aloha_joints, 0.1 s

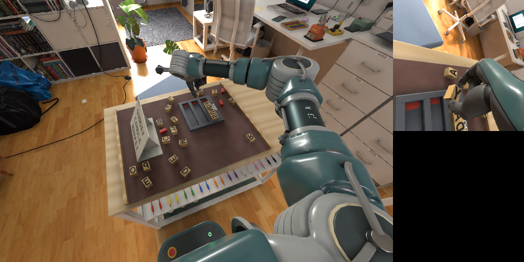R joints 85 38 -94 83 48 -88 81, 649 -235 74, -11 -17 -98, 80 -59 1, 14, tips 15 27 124, 15 66 125, 7 45 63, -10 42 56, -22 42 51. Torso joints 578. Base. Camera 122 -30 549, 54 -21 -81, -36 -93 0
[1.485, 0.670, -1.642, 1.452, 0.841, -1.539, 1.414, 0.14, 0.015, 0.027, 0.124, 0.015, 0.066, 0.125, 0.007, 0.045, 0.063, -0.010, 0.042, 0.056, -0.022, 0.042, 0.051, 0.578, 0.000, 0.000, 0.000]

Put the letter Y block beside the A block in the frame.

[1.497, 0.597, -1.659, 1.320, 0.931, -1.715, 1.660, 0.00, 0.016, 0.039, 0.121, 0.017, 0.054, 0.122, 0.007, 0.045, 0.063, -0.010, 0.042, 0.056, -0.021, 0.042, 0.051, 0.577, 0.000, 0.000, 0.000]
